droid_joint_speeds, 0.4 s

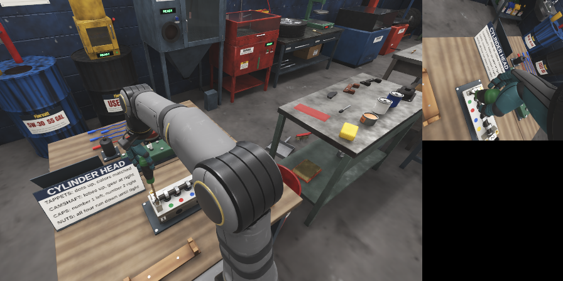R joints 1 7 6 94 5 66 -23, 452 52 311, -34 -17 -92, 83 41 -38, 39, tips 13 14 105, 20 65 105, 5 65 106. Torso joints 592. Base. Camera 10 113 753, 64 -41 -65, -54 -84 0

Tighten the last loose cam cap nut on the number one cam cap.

[0.16, 0.23, 0.19, -0.28, 0.17, 0.50, -2.02, 0.51, 0.000, 0.000, 0.000, 0.000, 0.000, 0.000, 0.000, 0.000, 0.000, 0.000, 0.000, 0.000, 0.000]
